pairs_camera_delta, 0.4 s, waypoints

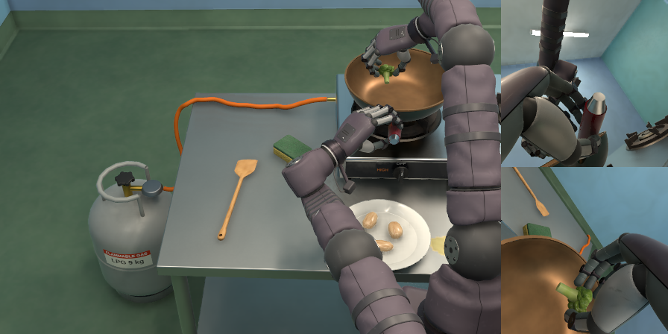R 345 -245 1757, 0 46 89, -100 -7 3, 34, tips 15 14 139, 21 62 141, 4 64 141, -12 57 136, -27 60 121. L 331 -79 1587, 80 -5 60, -28 85 44, 22, tips 14 -25 140, 21 -62 141, 4 -62 140, -12 -56 136, -27 -59 121. Camera 1266, -5 -74 -67

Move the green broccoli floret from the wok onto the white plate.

R: position x=+41 y=+54 z=-144 rotation rx=+3.6 ry=+7.9 rz=-7.5 grip=-15 thumb thumb_x=+1 thumb_y=+7 thumb_z=+0 index index_x=+0 index_y=-5 index_z=-1 middle middle_x=+0 middle_y=-1 middle_z=-1 ring ring_x=+0 ring_y=+0 ring_z=+0 little little_x=+0 little_y=+0 little_z=+0 | L: position x=+0 y=+0 z=+0 grip=-15 thumb thumb_x=+0 thumb_y=-16 thumb_z=-4 index index_x=-1 index_y=+10 index_z=-3 middle middle_x=+0 middle_y=+5 middle_z=-2 ring ring_x=+0 ring_y=+0 ring_z=+0 little little_x=+0 little_y=+0 little_z=+0
